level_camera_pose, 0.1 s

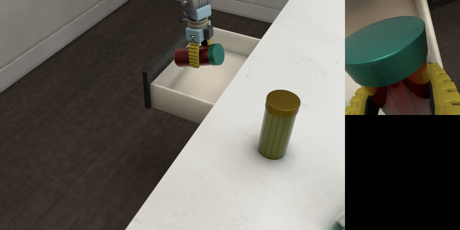R 93 766 1139, 10 99 -5, -52 1 -85, 61. Base. Camera 1677, 0 67 74, 100 0 0
R523692535510599495448501415061 B500500500

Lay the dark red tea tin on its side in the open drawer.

R521702538497600502450500414052
